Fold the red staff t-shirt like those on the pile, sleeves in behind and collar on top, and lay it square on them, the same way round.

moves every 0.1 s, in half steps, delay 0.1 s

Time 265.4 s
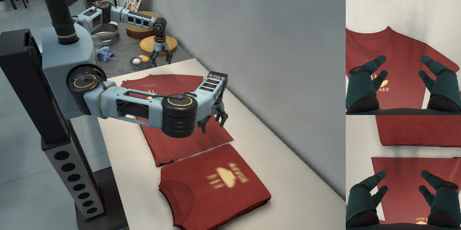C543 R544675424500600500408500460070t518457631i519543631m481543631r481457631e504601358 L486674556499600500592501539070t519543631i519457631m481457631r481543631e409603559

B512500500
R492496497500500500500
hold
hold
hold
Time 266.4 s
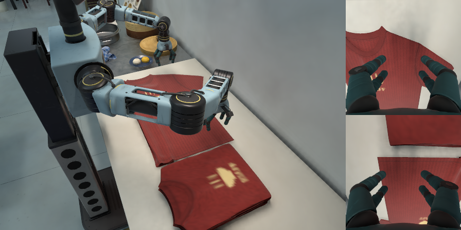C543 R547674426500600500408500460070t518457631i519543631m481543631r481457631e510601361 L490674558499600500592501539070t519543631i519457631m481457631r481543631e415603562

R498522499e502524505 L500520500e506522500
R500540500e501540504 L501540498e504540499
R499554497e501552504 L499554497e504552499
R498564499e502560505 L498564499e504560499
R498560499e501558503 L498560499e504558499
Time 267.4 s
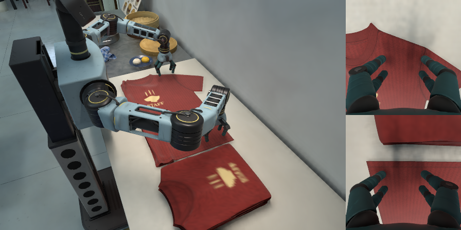C543 R547692426500600500408500460070t518457631i519543631m481543631r481457631e511617361 L490692558499600500592501539070t519543631i519457631m481457631r481543631e415619562

R498506499
hold
hold
hold
R500504500 L503502499
R504512501 L506512502
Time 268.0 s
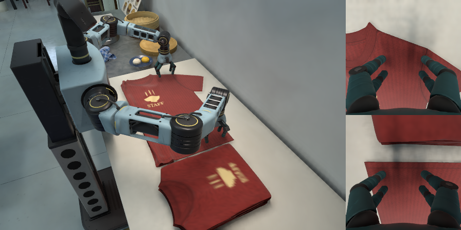C543 R547694426500600500408500460070t518457631i519543631m481543631r481457631e511621361 L489694558499600500592501539070t519543631i519457631m481457631r481543631e415622562

R505522504 L509522503
R507528504 L509528505
R507530504 L507530504
R503528503 L506528502501500498500
R501524503 L502524501
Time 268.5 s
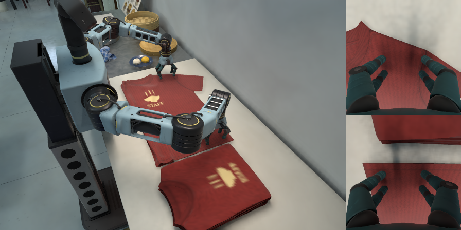C543 R549698427500600499408499460070t518457631i519543631m481543631r481457631e511622363 L491698559499600500592501540070t519543631i519457631m481457631r481543631e417624561

R500516500 L500516500
R499512497 L498510499
R499508497 L498506499
hold
Rm500500501r500501501
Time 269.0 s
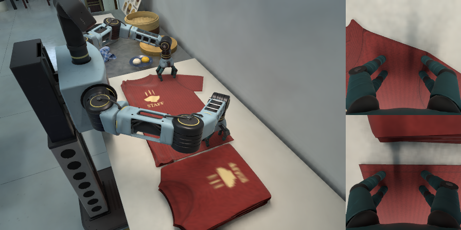C543 R549702427500600500408500460070t518457631i519543631m481543631r481457631e512624364 L492701559500600500592500539070t519543631i519457631m481457631r481543631e418625561

R498506499t501500500
Ri500500501
hold
Lm500500501
Rm500501500
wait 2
R499506497t500505500i500496500m500495500r500505500 L498504499t500495500i500505500m500505500r500495500
hold
R499504497t500505500i500496500 Lt500495500i500505500r500495500
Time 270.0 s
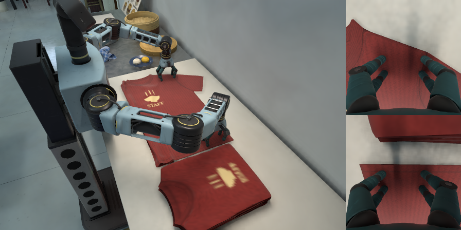C543 R549701427500600500408500460067t519459631i519542631m481542631r481457631e512624364 L492701559500600500592500539067t519541631i519458631m481458631r481542631e419625561

Rt500505500i500495500m500495500r500505500 Lt500495500i500505500m500505500r500495500
Rt500505500i500495500m500495500r500505500 Lt500495500i500505500m500505500r500495500
R500506500t500505500i500495500m500495500r500505500 Lt500495500i500505500m500505500r500495500
Rt500505500i500495500m500495500r500505500 Lt500495500i500505500m500505500r500495500
R500504500t500505500i500495500m500495500r500505500 Lt500495500i500505500m500505500r500495500
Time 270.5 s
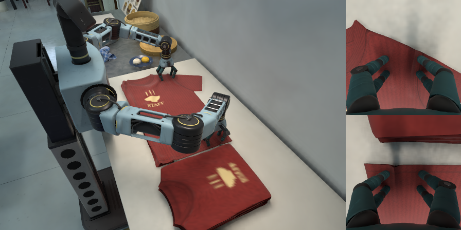C543 R549701427500600500408500460056t519466631i519538631m481537631r481463631e512624364 L492701559500600500592500540055t519534631i519463631m481462631r481536631e418625561

Rt500505500i500495500m500495500r500505500 Lt500495500i500505500m500505500r500495500
Rt500505500i500495500m500501500r500505500 Lt500495500i500500501m500500501r500495500
R499506497t500505500i500495500m500501500r500505500 Lt500495500i500499500m500499500r500495500
Rt500505500i500495500r500505500 Lt500495500r500495500
Rt500505500i500501500r500505500 L498504499t500495500r500495500
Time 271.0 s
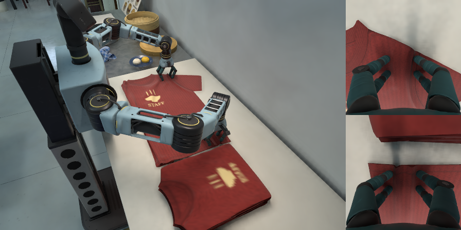C543 R549701427500600500408500460045t519472631i519533631m481535631r481468631e512624364 L492701559500600500592500540046t519528631i519465631m481464631r481530631e418625561

Rt500505500i500501500r500505500 Lt500495500r500495500
Rt500505500r500505500 Lt500495500
R499504497t500505500r500505500 Lt500495500r500496500
Rt500504500r500504500 Lt500495500r500496500
Rt500504500r500504500 Lt500495500r500496500
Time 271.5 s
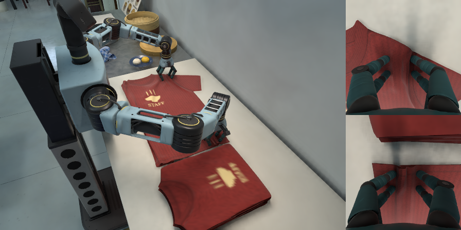C543 R549701427500600500408500460038t519479631i519533631m481535631r481475631e512624364 L492701559500600500592500540039t519520631i519465631m481463631r481525631e418625561

R496506499t500504500r500504500 Lt500495500r500496500
Rt500504500r500504500 Lt500495500r500496500
Rt500504500r500504500 Lt500495500r500496500
R499506497t500504500r500504500 Lt500495500r500501500
Rt500504500r500504500 Lt500495500
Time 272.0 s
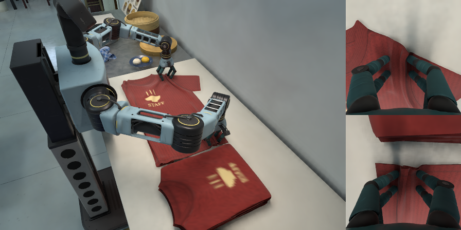C543 R549701427500600500408500460032t519485631i519533631m481535631r481480631e512624364 L492701559500600500592500539032t519513631i519465631m481463631r481520631e418625561

Rt500504500r500501500 Lt500495500
Rt500504500r500498500 Lt500495500
Rt500504500 Lt500495500
R499504497t500502500 Lt500495500
Rt500507497i500486498m500485498r500512497 Lt500495500
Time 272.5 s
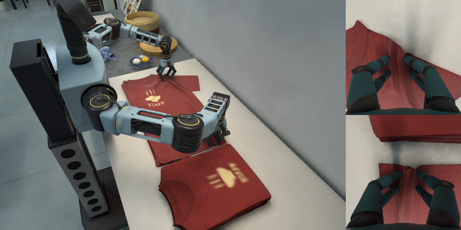C543 R549701427500600500408500460027t518491631i519534631m481536631r481481630e512624364 L492701559500600500592500539025t519506631i519465631m481463631r481521630e418625561

R499506497t500517491i500467490m500467491r500529487 Lt500495500
Rt500525483i500454478m500454479r500540474 Lt500493496i500513498m500513498r500489497
Rt500522485i500461478m500462479r500533476 Lt500483489i500532491m500533491r500472488
Rt500521487i500465480m500469482r500527481 L498504499t500476481i500546479m500547480r500460475
R498502499 Lt500478484i500540479m500540480r500466477
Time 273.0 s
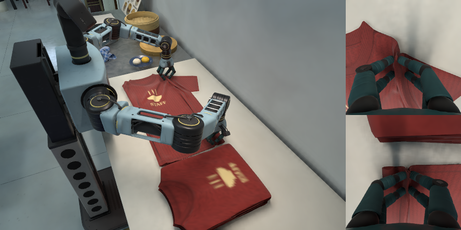C543 R549702427500600499408500460002t518500626i519518628m481516627r481499624e512624364 L492702559500600500592500539002t518495627i519477629m481482627r481504625e418625561

R498504499t500521486r500527480 L499502497m500530484r500475483
Rt500522486i500464479m500467481r500527479 L499504497
Rt500522485 Lt500478484i500539479m500530483r500475482
Lm500531482r500475481
Rt500522485i500463478m500466480r500527478
Lm500531481r500474480
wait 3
Rr500528478
hold
hold
R499506497t500523484
Rm500466479
hold
hold
R498504499
hold
Ri500463477
R499506497
hold
hold
R495500496 L494500498
R489492494 L491494497
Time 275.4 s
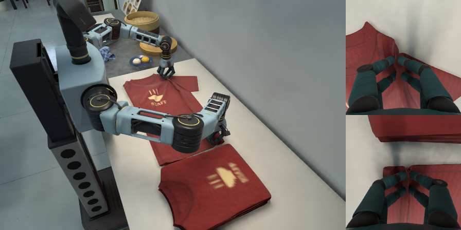C543 R549702427500600499408500460001t518501627i519518629m481517628r481500626e512624365 L492702559500600500592500539001t518495627i519478629m481484628r481501625e419625561

R484482490 L483482494i500539478
R477470488 L475470492
R467460485502502501500 L467458486
R460452480 L459452484
R455446478 L453446482
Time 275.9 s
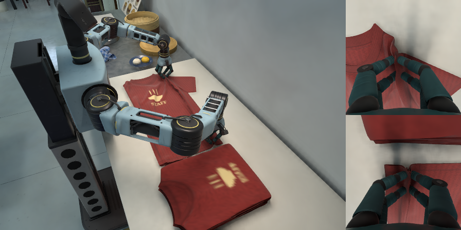C543 R546698426500600500408500460001t518501627i519518629m481517628r481500626e510622360 L488698558500600500592500540001t518495627i519478629m481484628r481501625e414624562

R453444478 L450444481
R449442476r500528477 L448442478
R447442476 L446442478
R445442475 L444442477
R447442476 L444442477
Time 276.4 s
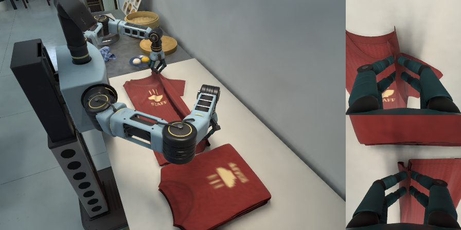C543 R535686421500600501408501461001t518501627i519518629m481517628r481500626e505619351 L478686553501600500592499540001t518495627i519478629m481484628r481501625e402621563

R447444476 L444442477
R445444475 L444444477
R445444475 L444444477
R443444474 L444444477
R445444475 L444444477
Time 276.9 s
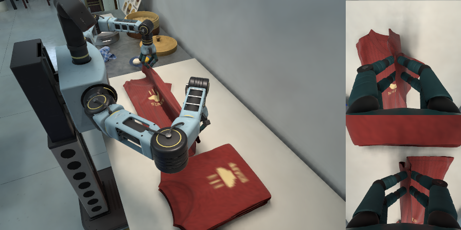C543 R524674416500600501408501461001t518501627i519518629m481517628r481500626e499617343 L466673549501600500592499540001t518495627i519478629m481484628r481501625e391620563

R445444475 L444444477
R445444475 L443444476
R445444475 L443444476497498501500
R445448475 L444448477
R449450476 L450450479
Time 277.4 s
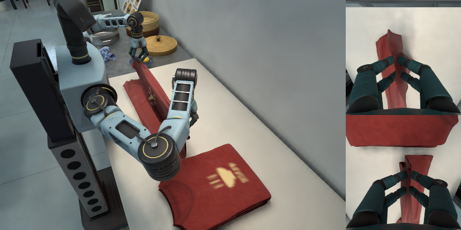C543 R512661411500600501408501461001t518501627i519518629m481517628r481500626e493616336 L454661543501600500592499540001t518495627i519478629m481484628r481501625e381621561

R456458481 L456458481499500502500
R465464484 L463464485
R474472489 L472472488
R480480491 L480480491
R487488494500500500500
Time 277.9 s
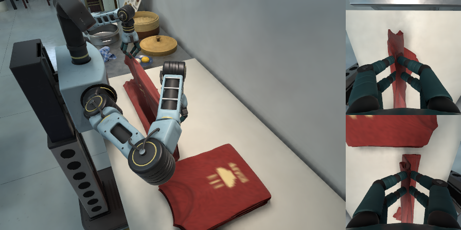C543 R503653407500600501408500461001t518501627i519518629m481517628r481500626e489615333 L446653540501600500592499540001t518495627i519478629m481484628r481501625e375621559

hold
hold
R498500499 L498498499
hold
hold
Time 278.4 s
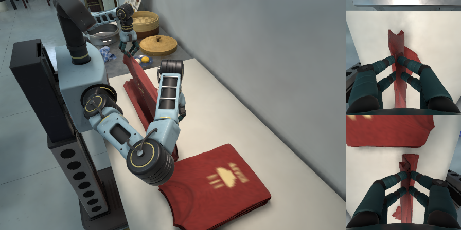C543 R502651406500600501408500461001t518501627i519518629m481517628r481500626e489615333 L444651539500600500592500540001t518495627i519478629m481484628r481501625e375621559

hold
hold
hold
hold
hold
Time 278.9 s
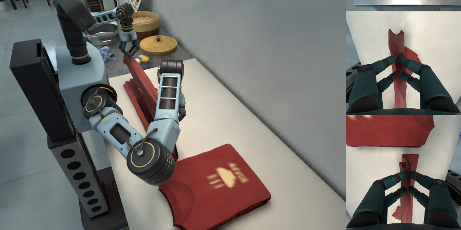C543 R502651406500600500408500461001t518501627i519518629m481517628r481500626e489615333 L444651539500600500592500540001t518495627i519478629m481484628r481501625e375621559

hold
hold
hold
hold
hold
hold
hold
L498498499
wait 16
R504504501 L502504501
R509510503 L508508503
R517518506 L516518508
R524524510500500500500 L526524511
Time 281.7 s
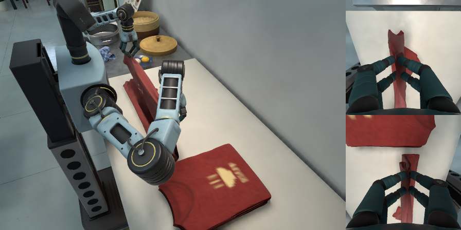C543 R503652407500600500408500461001t518501627i519518629m481517628r481500626e489615333 L445652540500600500592500540001t518495627i519478629m481484628r481501625e375621559

R533532515499500504500e518492517 L535534514499500504500
R542540519497500509500 L541540516497500509500
R546544520495500513500 L546546520495500513500
R549548519493500514500 L546548520493500514500
R546548520493500514500m500465479 L546548520493500514500i500540477e563488509
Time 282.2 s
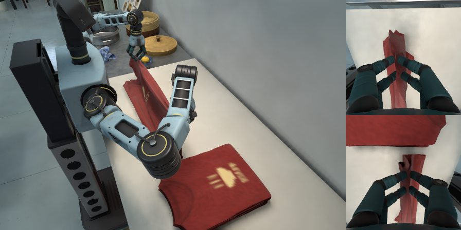C543 R511660410493600498408493461001t518501627i519519629m481517628r481500626e494614337 L454661543494600497591507540001t518495627i519478629m481484628r481501625e383620561

R546548520492500516500 L547546518493500514500m500532481
R546548520492500516500i500462477 L546546520495500515500
R548548521492500516500 L546546520494500517500
R548548521492500516500 L546548520494500517500
R546548520494500517500m500465478 L549548519494500517500
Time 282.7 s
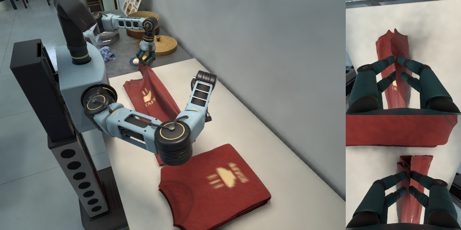C543 R521671415480598492410478462001t518501627i519519629m481517629r481500625e503614347 L464671548481598491589521539001t518494627i519477630m481484628r481501625e397618563

R546548520495500515500 L549548519495500515500
R546548520495500515500 L547548518493500514500
R546548520493500514500 L546546520493500514500
R548548521492500516500 L548546521492500516500
R548548521492500516500 L550546521494500517500
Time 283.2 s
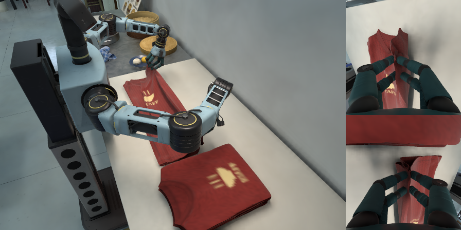C543 R532682419467594486414465463001t518502627i519519629m481518629r481501625e510618360 L474682552468594485586535537001t518494627i519477630m481483628r481501625e414620562

R550546521493500514500 L548546521494500517500
R548544521494500511500 L549544519496502511500
R548542521497500508500 L549542519498502506500
R544538519 L547538518
R542534519 L541534516500500500500
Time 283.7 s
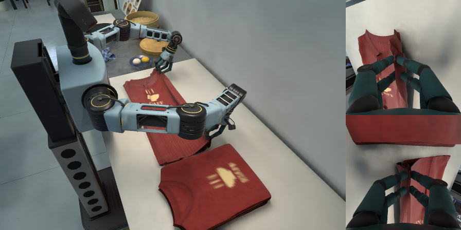C543 R542692424457589482419454465001t518502627i519519629m481518629r481501625e515624377 L485692557458589482582546535001t518494627i519477630m481483628r481500625e432625555

R537528517i500461476 L535528514
R532522513 L530522512
R522516510 L522514510
R514510507 L515508505
L508504501
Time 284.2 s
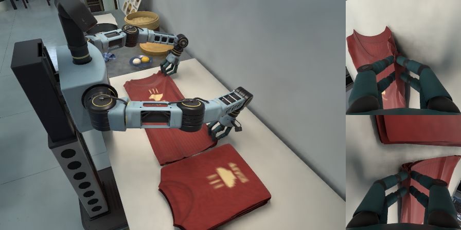C543 R550697427457589482419454465001t518502627i519519629m481518629r481501625e515629389 L492697560458589481582546535001t518494627i519477630m481483628r481500625e443630547

R502502501 L502502501503500499500
hold
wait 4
L497498497
hold
R499498497 L499498497
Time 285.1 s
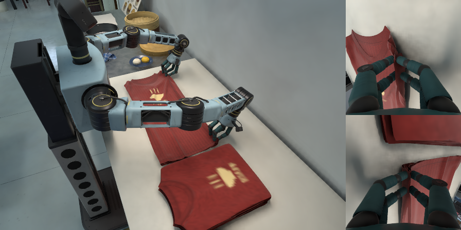C543 R551698428458589482418454465001t518502627i519519629m481518629r481501625e515630392 L493698560459589482582545536001t518494627i519477630m481483628r481500625e445630546

R506500500498498499500 L506500502
R511500504 L509500503
R509500503
R504498501501500498500
L497498497500500500500
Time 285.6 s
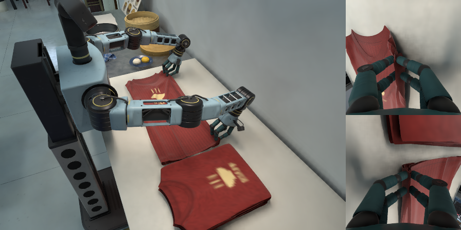C543 R553698428458589481419454465001t518502627i519519629m481518629r481501625e514631396 L495698561459589482582545535001t518494627i519477630m481483628r481500625e448631543

hold
hold
hold
hold
R494500498
L494498498
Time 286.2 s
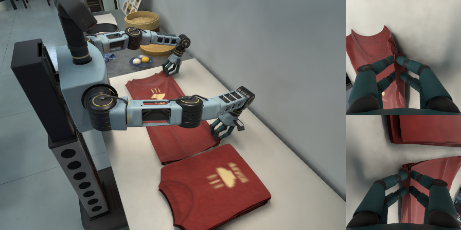C543 R553698428459589482418455464001t518502627i519519629m481518629r481501625e514630395 L495698561458589482582545535001t518494627i519477630m481483628r481500625e448631543

R495498496
hold
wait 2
Rt500522485i500462476r500527478 L497496497r500476481
R498498499501500498500t500511492i500471485m500474486r500516488 L499496497501500498500t500491493i500532485m500524488r500486490
R500498500502500494500t500485503i500494498m500497499r500489503 L501496498502500494500t500519503i500509497m500501499r500512503
